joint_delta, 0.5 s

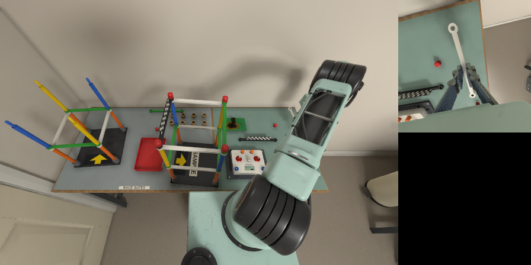R joints 35 73 -11 54 14 54 -49, 536 -422 77, 1 0 -100, 5 -100 0, 11. Torso joints 445. Base. Head 0 57. Camera -10 135 807, 54 0 -84, 0 -100 0

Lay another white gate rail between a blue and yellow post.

R409341472668511503540489 T501 B500500500 E500500
